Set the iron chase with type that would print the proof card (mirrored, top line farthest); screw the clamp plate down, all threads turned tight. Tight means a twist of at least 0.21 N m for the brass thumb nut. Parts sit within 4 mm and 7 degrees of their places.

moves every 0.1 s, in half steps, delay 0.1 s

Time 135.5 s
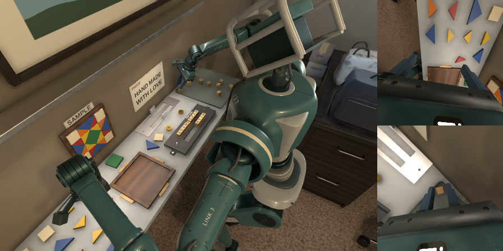C547 R482689501459591504455476586029e575616513 L435662316500600500422500563110e491622268

R500520506
R502528504e493504499
R502528501
R500520500
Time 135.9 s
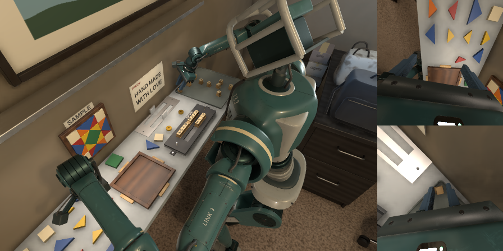C547 R483693502459591504454476586029e574617513 L435662316500600500422500563110e491622268

R500514500500500500480
hold
R500502500
hold
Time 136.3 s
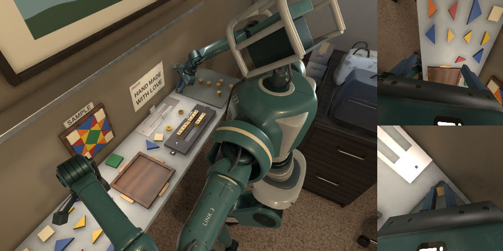C547 R483695502459591504455476586019e574618512 L435662316500600500422500563110e491622268

R502502501
R502492501
R502480501
R498462499
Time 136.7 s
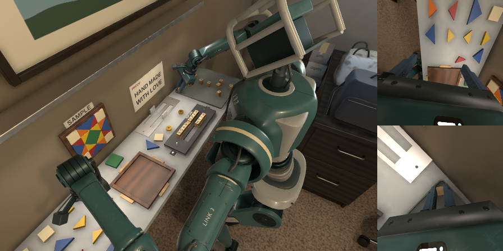C547 R483693502459591504455476586017e574617513 L435662316500600500422500563110e491622268

R501454496500498500500
R508452478498492496500
R517456452495486490500
R529470417493480486500
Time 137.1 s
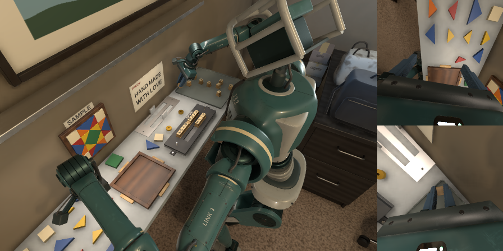C547 R484683497462592500449479584017e576614512 L435662316500600500422500563110e491622268

R541490388490476484500e485482495
R545502373487474484500
R549506368487472484500
R549508366486472486500
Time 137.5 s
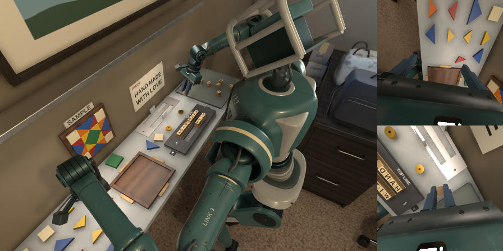C547 R492682475472595489435490575017e574612512 L435662316500600500422500563110e491622268

R548508367483472486500
R543506366483472486500e444498486
R536506368483472489500e432496481
R523504383484476491500
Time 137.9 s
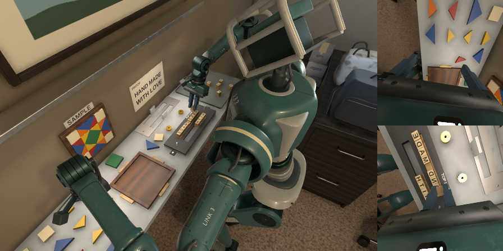C547 R503683442487595472419506558017e561611509 L435662316500600500422500563110e491622268

R508502407485482493500
R499502439491488495500
R496500465496494499500
R495500485
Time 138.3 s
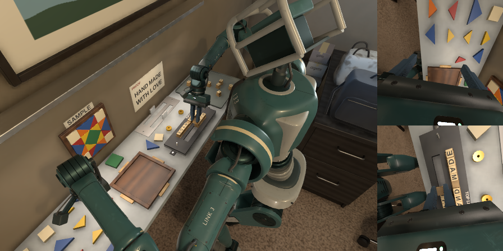C547 R504684429494594465414513549017e552612505 L435662316500600500422500563110e491622268

R497500495
hold
hold
hold
R502514501496500502500
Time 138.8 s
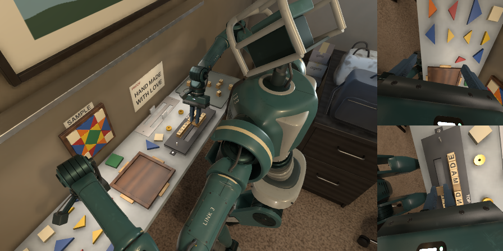C547 R503684427493593465414513549017e550613505 L435662316500600500422500563110e491622268

R502526501495500503500
R502530501496500502500
R499524502
R499518502
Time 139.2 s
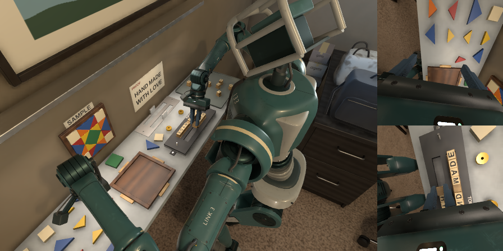C547 R503689428492592462414513549017e551617506 L435662316500600500422500563110e491622268

R499512502
R499506502
R497504503
R499506504503500505500
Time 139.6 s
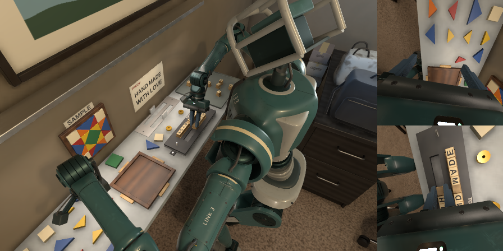C547 R503691428492592462414513549017e551618506 L435662316500600500422500563110e491622268

R503508503507500514500e504490501
R503508503508500515500
R503508503507500514500
hold
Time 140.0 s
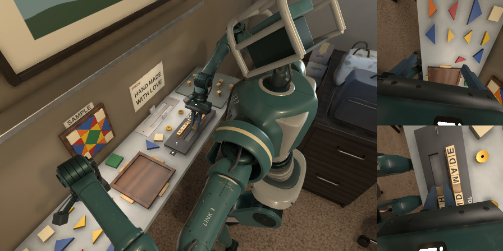C547 R504692428485593466413504549017e551616506 L435662316500600500422500563110e491622268

R502502501503500503500
hold
hold
R502500501500500500510
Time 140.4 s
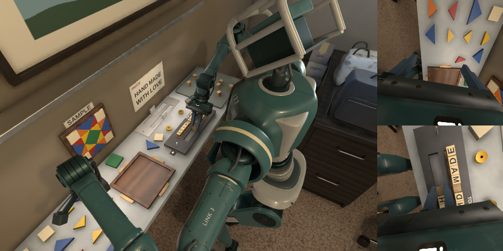C547 R504693428482593467413500549017e551616506 L435662316500600500422500563110e491622268

R502500501500500500509
hold
R500500500
R500498500
R500480500
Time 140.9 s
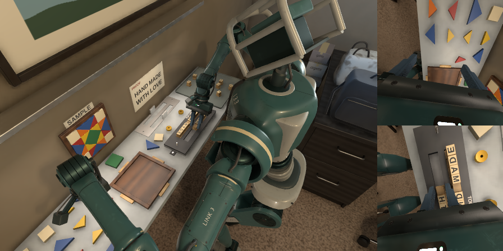C547 R504693428482593467413500549026e552616506 L435662316500600500422500563110e491622268

R502462504
R515462529504504495500
R532474558508510491500
R544488587512514489500e580482523
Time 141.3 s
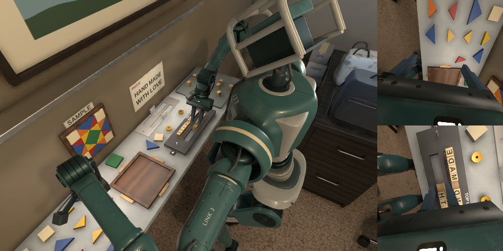C547 R505687431483593469413501550026e555613507 L435662316500600500422500563110e491622268

R552498602513514488500e594488522
R555502608514516486500e599498519
R557504609514516486500e602506513
R554506609516516487500e599512508
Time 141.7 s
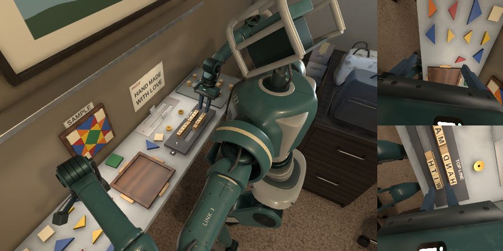C547 R516685451488597479420503559026e575611512 L435662316500600500422500563110e491622268

R556506610516516487500e597516501
R556506610516516487500e589518494
R555508608515516489500e583522489
R549512597516516490500
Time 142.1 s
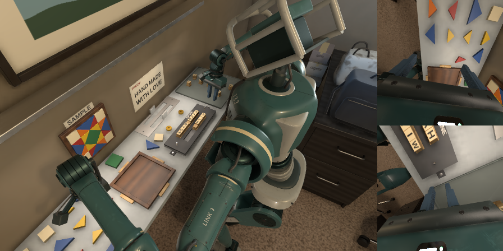C547 R528686474495599490427503569026e596614512 L435662316500600500422500563110e491622268

R543514582515514492500
R529514556510508495500
R517510533505504497500
R507504516
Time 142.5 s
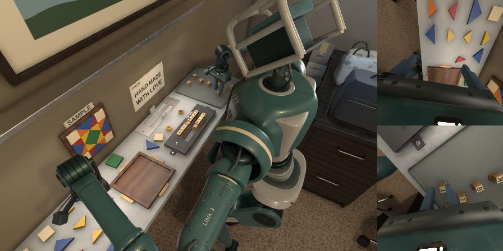C547 R537689491499600499434500575026e609619509 L435662316500600500422500563110e491622268

hold
hold
hold
hold
R500512500
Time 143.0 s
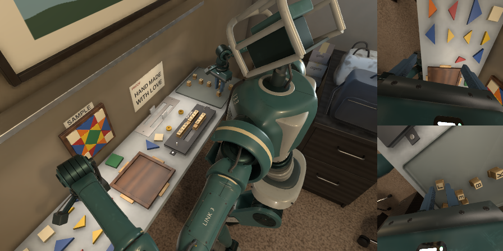C547 R537689493500600500435500576026e609619509 L435662316500600500422500563110e491622268

R500522500501502498500
R500528500
R500526500
R500522500
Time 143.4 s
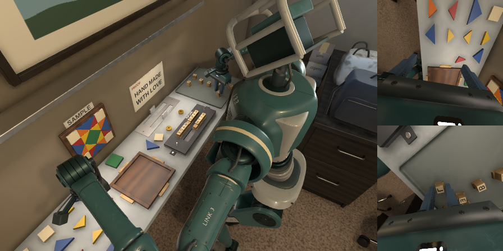C547 R537694493501600500435500576026e607620510 L435662316500600500422500563110e491622268

R500514500499500502483
R500506500
R500500500500500500500
hold
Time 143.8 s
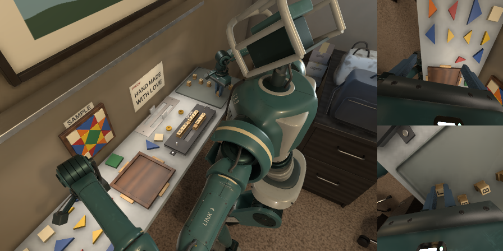C547 R538696493500600500435500576017e607620510 L435662316500600500422500563110e491622268

R500498500
R500490500
R500478500
R500464500
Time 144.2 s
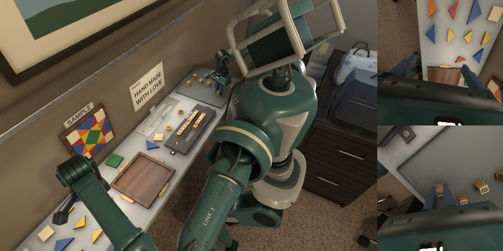C547 R537695493500600500435500576017e607620510 L435662316500600500422500563110e491622268

R498454496
R488452477498496499500
R476458454498490496500
R458474422498486496500
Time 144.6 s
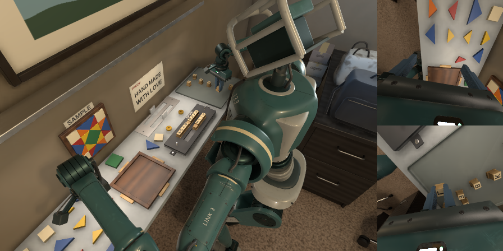C547 R535685488501600499433501574017e605617511 L435662316500600500422500563110e491622268

R445490395497484495500
R439502380495484496500
R436506375495482496500
R436506372494482495500e339474473
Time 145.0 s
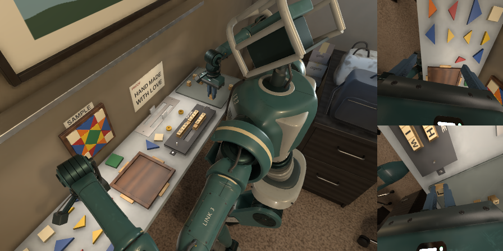C547 R524684467505600498425505567017e584612513 L435662316500600500422500563110e491622268

R433506372494482495500e342482457
R435506373493482496500e352494440
R436506375493484496500
R445504392494486498500
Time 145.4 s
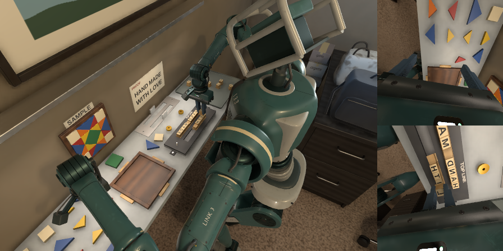C547 R511685441510599496417510555017e550608504 L435662316499600500422500563110e491622268

R456502416496488499500
R470502446
R481502470497498500500
R490500487
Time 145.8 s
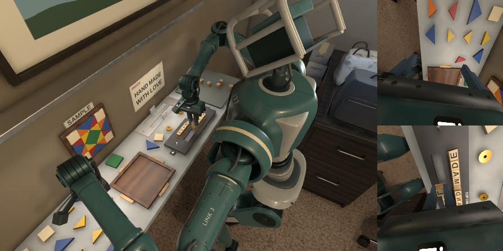C547 R502685424511599494414513549017e531610490 L435662316500600500422500563110e491622268

hold
hold
R499500502
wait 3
R500514503500498500500
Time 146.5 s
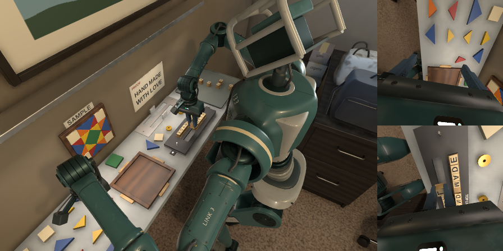C547 R501685424511599494414513549017e530611490 L435662316500600500422500563110e491622268

R500528503503498500500
R502532501
R500526500
R500518500
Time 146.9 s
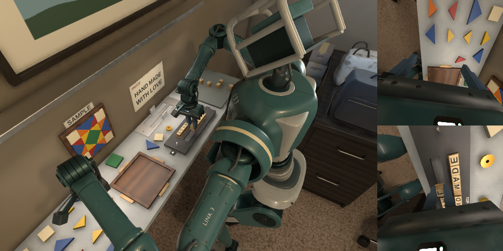C547 R502690424512599495414513549017e529614489 L435662316500600500422500563110e491622268

R499512502
R497506503
R496504505
R499506504503500505500
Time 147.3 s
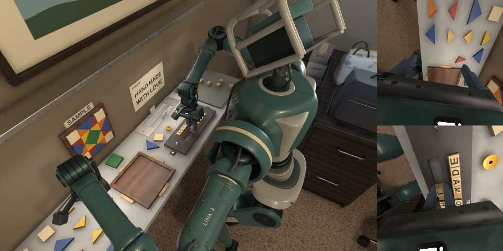C547 R501693424512599495414513549017e529615490 L435662316500600500422500563110e491622268

R500508503507500514500
R500508503508500515500e498484496
R503508503507500514500
R502506501505500510500
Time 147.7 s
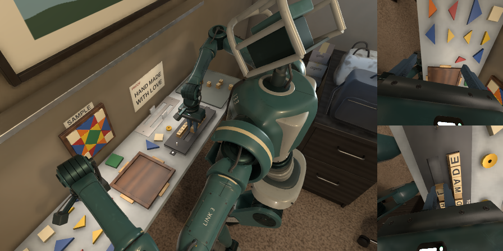C547 R502694425505600498413505549017e529613489 L435662316500600500422500563110e491622268

hold
hold
hold
R500502503500500500512
hold
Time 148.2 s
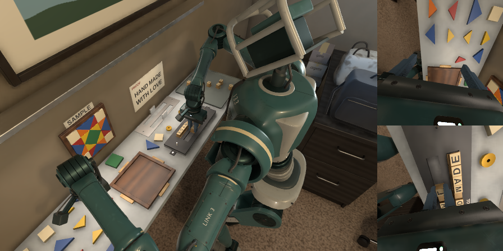C547 R502694425501600501413500549017e529612489 L435662316500600500422500563110e491622268

hold
hold
R501490498
R501470498
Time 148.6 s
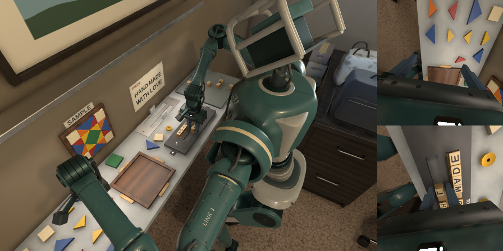C547 R502695425501600501413500549029e529612489 L435662316500600500422500563110e491622268

R500458516500492500500
R501460545500478500500
R504472579502464501500
R503486610502454501500
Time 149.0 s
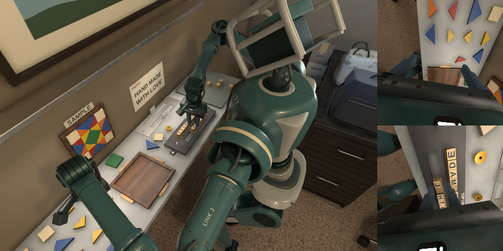C547 R502687431500600501408500539029e537608496 L435662316500600500422500563110e491622268

R503496629502446501500e597498562
R504500637503442500500
R504500637504442501500
R504502640504440501500
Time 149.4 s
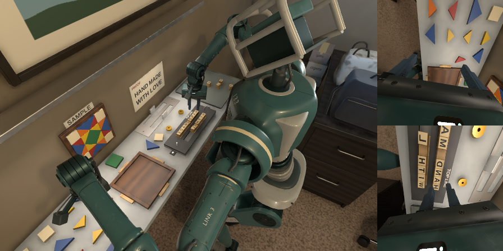C547 R503686455499600501400499506029e553608505 L435662316500600500422500563110e491622268

R506502641504440501500
R504502640503440500500
R504500640503440500500e559508511
R504500640504440501500
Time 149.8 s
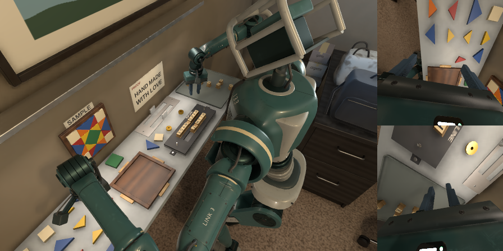C547 R504686485497600502407498464029e572612512 L435662316500600500422500563110e491622268

R503502639506440502500
R504506637506440500500
R503508626506446500500
R504512603504456501500
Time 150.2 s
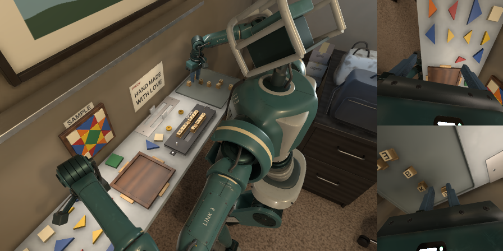C547 R505687515495600502431498427029e580614513 L435662316500600500422500563110e491622268

R502512572504468501500
R499510544503478500500
R497506521503488500500
R498502509
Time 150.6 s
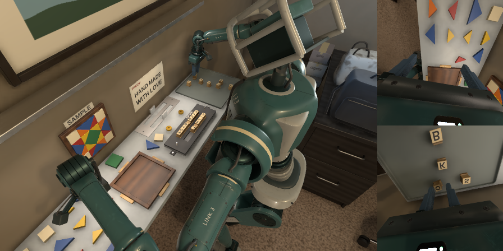C547 R506689532494600503452500413029e580617513 L435662316500600500422500563110e491622268

hold
hold
hold
hold
R499512502500494500500
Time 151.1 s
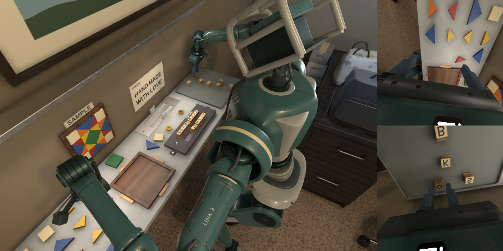C547 R506689533494600504453501412029e579617513 L435662316500600500422500563110e491622268

R499522504499488502500
R500530503e492506501
R500528503500498500500
R500520500
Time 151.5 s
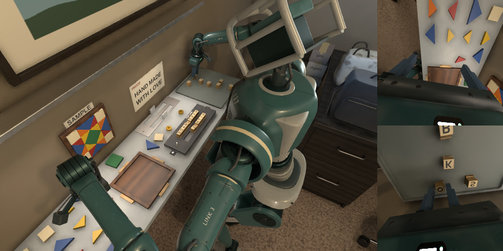C547 R506694533494600503458500409029e579618513 L435662316500600500422500563110e491622268

R500514500500500500480
hold
hold
hold
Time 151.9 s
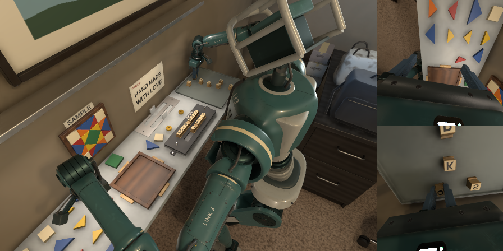C547 R506697534494600503458500409017e578619513 L435662316500600500422500563110e491622268

R500498500
R500488500
R500478500
R500464500
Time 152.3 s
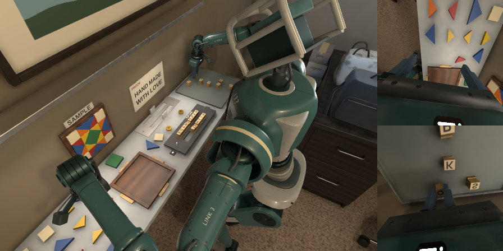C547 R506694534494600503458500409017e578618513 L435662316500600500422500563110e491622268

R500454494500502500500
R499450476498512499500
R499456452498526496500
R498470416498540496500
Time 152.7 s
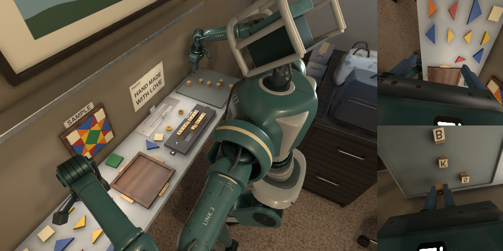C547 R506686530494600503452500412017e580616513 L435662316500600500422500563110e491622268

R497486387497548495500e493478496
R498498372497552495500
R497504371497554495500
R495504370497554495500
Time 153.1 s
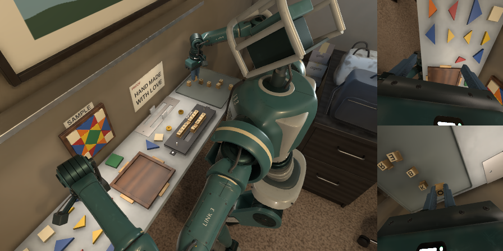C547 R505683506499600503425501434017e579612512 L435662316500600500422500563110e491622268

R497504368497554495500
R497504368500554494500e438484487
R495506370500554494500e427482480
R497506371500552494500e420484474
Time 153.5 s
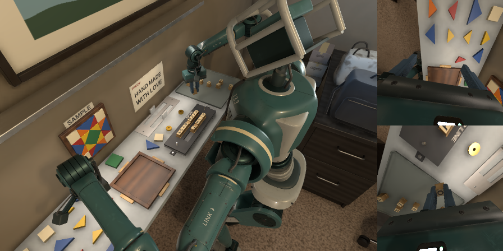C547 R504684478504600502405505468017e568609510 L435662316500600500422500563110e491622268

R498504370500552494500e414490466
R497504371501554496500e412490459
R495504370502554494500e405488445
R492504370502554494500
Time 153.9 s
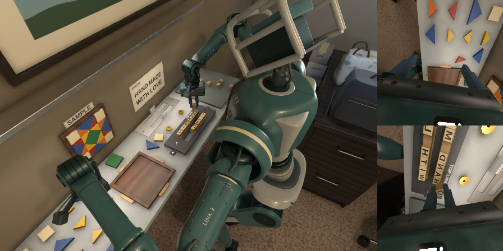C547 R503685447510599501401510512017e544605500 L435662316500600500422500563110e491622268

R490502373504552495500
R487502389504546495500
R485502413503538497500
R486500443500524497500
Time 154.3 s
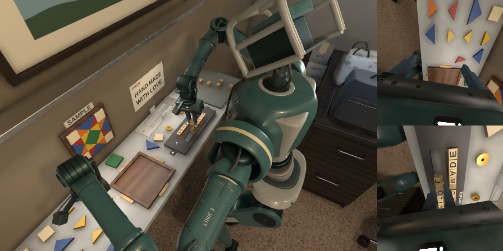C547 R501685426514599501410512541017e530605488 L435662316500600500422500563110e491622268

R490500468500512497500
R493500486500504500500
hold
R500500500
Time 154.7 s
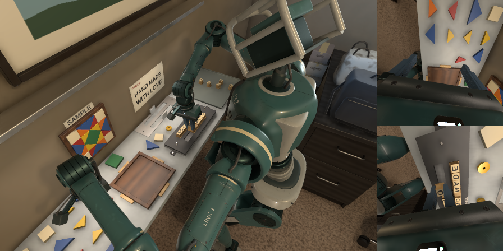C547 R499685420515599500414513549017e524606482 L435662316500600500422500563110e491622268

hold
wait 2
R502514501
R502528501503502500500
R502532501
